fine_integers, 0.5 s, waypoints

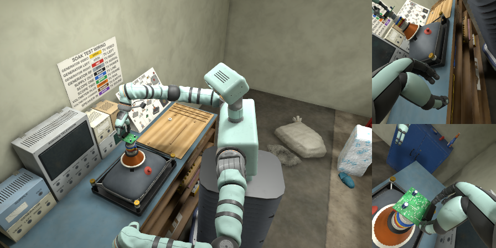R 551 63 1096, -8 2 -100, 36 93 -1, 26, tips 13 13 104, 13 66 105, 5 37 53. L 378 465 953, -1 0 -100, -37 93 0, 36, tips 13 -15 104, 20 -63 106, 6 -64 105. Base. Camera 133 874 1868, 12 -77 -63, -99 -16 0
55085,6296,109633,-5549,-30039,-102,2645,1289,1264,10433,1325,6600,10494,532,3738,5298,37846,46526,95271,5967,-30764,5,3607,1293,-1484,10437,2004,-6317,10562,552,-6385,10542,0,0,0

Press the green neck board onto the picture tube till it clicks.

53090,6916,109963,-4949,-31058,-413,2504,1305,1245,10437,1325,6544,10544,532,3624,6082,37828,46525,95283,5968,-30767,-3,3607,1306,-1452,10440,2002,-6328,10561,549,-6391,10538,-2,0,0
